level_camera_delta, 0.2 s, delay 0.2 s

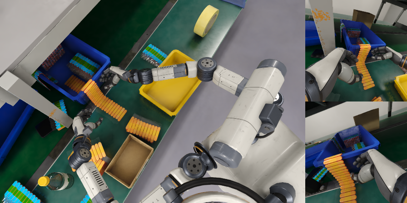R -236 913 440, -73 57 -38, -51 -9 86, 25, tips 15 27 124, 21 67 126, 4 67 125, -12 68 122, -27 70 109. L -250 859 261, 42 67 62, 82 0 -57, 42, tips 15 -18 124, 21 -75 125, 4 -75 125, -12 -76 122, -27 -78 109. Camera 1796, -1 94 35, 100 1 0

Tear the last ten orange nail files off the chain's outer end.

R487506483500500500501t500500500i500501500m500499500r500500500l500500500 L500500500500500500501t500500500i500500500m500500500r500500500l500500500
